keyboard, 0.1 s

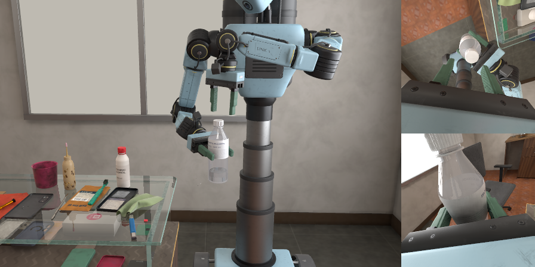R 65 370 1182, 51 19 -84, -85 1 -52, 63. L 70 229 1201, -4 100 1, -81 -4 58, 58. Camera 493, 0 25 97, 100 0 0

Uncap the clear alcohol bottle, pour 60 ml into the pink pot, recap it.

R> d1 w2 x6 L> a1 f1
